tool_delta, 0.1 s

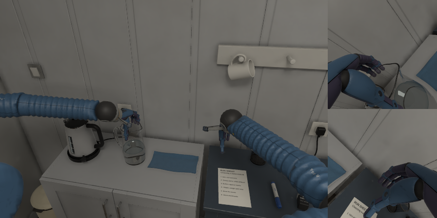R 245 760 860, 0 100 1, 20 -1 98, 70, tips 15 -1 143, 23 84 143, 6 84 142, -11 85 137. L -186 730 947, 8 99 15, -39 17 -90, 94, tips 15 8 145, 23 -100 143, 6 -103 143, -11 -101 138. Camera 949, -2 54 84, 100 3 0

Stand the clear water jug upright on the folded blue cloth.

R500499500500500500501t500499500i500500500m500500500r500499500 L536485489501499500485t501474503i499522500m500515499r501506500
